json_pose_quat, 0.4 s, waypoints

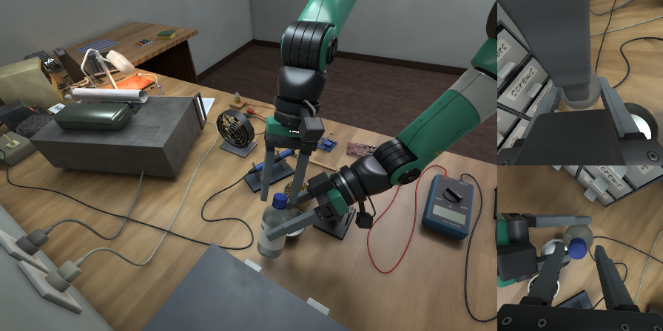R 314 205 156, 24 31 -92, 97 -14 21, 42. L 332 225 97, 90 7 -42, -8 -94 -34, 50. Base. Camera 361 481 523, 0 -70 -71, -99 11 -10
{"right": {"position": [0.314, 0.205, 0.156], "rotation": [0.033, -0.730, -0.654, -0.196], "gripper": 0.042}, "left": {"position": [0.332, 0.225, 0.097], "rotation": [0.124, -0.834, 0.128, -0.522], "gripper": 0.050}, "base": [0.000, 0.000, 0.000]}

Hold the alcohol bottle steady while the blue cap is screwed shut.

{"right": {"position": [0.309, 0.195, 0.173], "rotation": [0.043, -0.723, -0.643, -0.249], "gripper": 0.046}, "left": {"position": [0.333, 0.225, 0.096], "rotation": [0.122, -0.835, 0.126, -0.522], "gripper": 0.045}}
